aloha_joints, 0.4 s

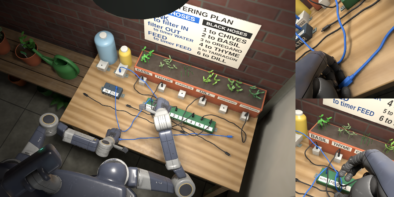R joints 92 78 -56 112 80 -85 46, 426 -380 1123, 16 34 -93, 91 -43 0, 28, tips 15 25 125, 24 68 125, 6 68 126, -10 40 66, -22 39 60. L joints -16 67 -99 88 30 -85 99, 349 -171 845, 0 0 -100, -97 25 0, 3, tips 18 -33 105, 19 -59 107, 6 -44 71, -10 -40 63, -21 -39 57. Torso joints 587. Base. Camera -101 -368 2372, 42 1 -91, 0 -100 -2
[-0.285, 1.175, -1.736, 1.539, 0.525, -1.476, 1.723, 0.03, 0.018, -0.033, 0.105, 0.019, -0.059, 0.107, 0.006, -0.044, 0.071, -0.010, -0.040, 0.063, -0.021, -0.039, 0.057, 1.602, 1.364, -0.977, 1.950, 1.404, -1.475, 0.807, 0.29, 0.015, 0.025, 0.125, 0.024, 0.068, 0.125, 0.006, 0.068, 0.126, -0.010, 0.040, 0.066, -0.022, 0.039, 0.060, 0.587, 0.000, 0.000, 0.000]

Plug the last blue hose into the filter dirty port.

[-0.286, 1.175, -1.736, 1.538, 0.525, -1.476, 1.722, 0.00, 0.017, -0.036, 0.105, 0.018, -0.057, 0.106, 0.006, -0.044, 0.066, -0.010, -0.040, 0.059, -0.021, -0.039, 0.054, 1.602, 1.364, -0.977, 1.950, 1.404, -1.475, 0.807, 0.29, 0.015, 0.025, 0.125, 0.024, 0.068, 0.125, 0.006, 0.068, 0.126, -0.010, 0.040, 0.065, -0.021, 0.039, 0.059, 0.587, 0.000, 0.000, 0.000]
